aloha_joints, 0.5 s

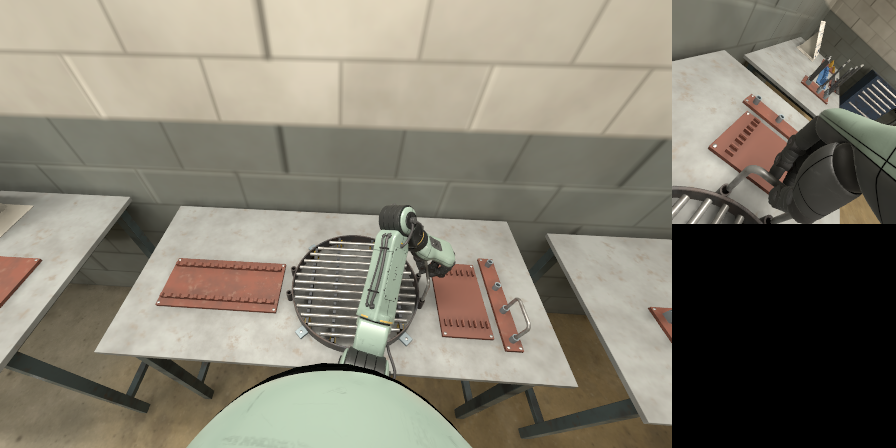R joints 20 21 97 -38 -104 60, 554 -301 147, -2 -2 -100, -9 -100 2, 5, tips 19 43 148, 31 68 150, 8 66 150, -13 52 68. Torso joints 715. Head -3 49. Camera 109 -5 873, 66 -4 -75, -6 -100 0
[0.353, 0.370, 1.700, -0.666, -1.821, 1.042, 0.04, 0.019, 0.043, 0.148, 0.031, 0.068, 0.150, 0.008, 0.066, 0.150, -0.013, 0.052, 0.068, 0.715, -0.056, 0.849]

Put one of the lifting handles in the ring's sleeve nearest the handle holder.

[0.351, 0.354, 1.672, -0.661, -1.784, 1.070, 0.00, 0.020, 0.057, 0.144, 0.030, 0.061, 0.148, 0.007, 0.058, 0.145, -0.013, 0.051, 0.068, 0.715, -0.056, 0.849]
